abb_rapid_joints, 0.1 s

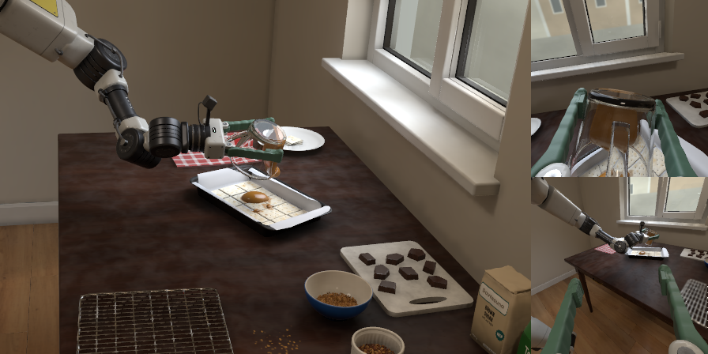R joints 48 52 -28 130 -43 16 -131, 422 -83 292, 7 98 -17, 99 -5 11, 124. L joints 64 47 -67 80 68 -49 26, 722 614 185, 74 67 -3, 63 -72 -30, 105. Torso joints 425. Camera 1495 -806 794, -44 80 -40, 86 51 6
T_ROB_R: MoveAbsJ [48.1,52.4,-27.9,129.9,-42.8,16.2,-131.2], vmax, fine, tool0;
T_ROB_R: g_MoveTo 124.0;
T_ROB_L: MoveAbsJ [63.7,46.9,-67.0,80.0,67.8,-49.3,25.8], vmax, fine, tool0;
T_ROB_L: g_MoveTo 105.0;
Set_torso [425.0];

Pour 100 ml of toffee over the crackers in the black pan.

T_ROB_R: MoveAbsJ [48.0,52.5,-27.8,130.0,-42.7,16.2,-131.2], vmax, fine, tool0;
T_ROB_L: MoveAbsJ [63.6,46.6,-66.5,80.2,68.2,-49.5,32.2], vmax, fine, tool0;
T_ROB_L: g_MoveTo 95.9;
